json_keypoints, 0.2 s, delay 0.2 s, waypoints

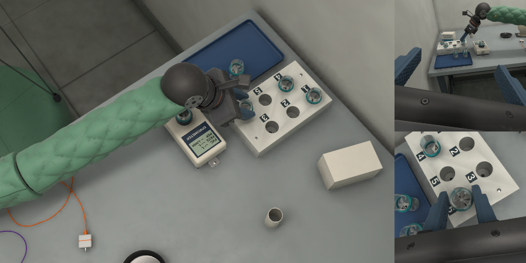R 891 -207 88, 60 21 -77, 33 -94 1, 35. L 548 268 265, 59 -80 -7, -78 -54 -31, 110. Camera 829 -683 1076, -4 38 -92, 100 6 -1
{"right": {"points": [818.7, -231.8, 180.2, 881.6, -180.9, 87.4, 900.0, -232.6, 87.7]}, "left": {"points": [477.1, 364.2, 273.7, 497.3, 232.4, 244.7, 598.6, 303.1, 285.5]}}

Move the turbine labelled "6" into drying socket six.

{"right": {"points": [819.0, -232.2, 162.0, 883.2, -185.5, 69.2, 898.6, -228.7, 69.4]}, "left": {"points": [476.5, 364.7, 274.0, 496.6, 232.9, 245.0, 597.9, 303.5, 285.8]}}
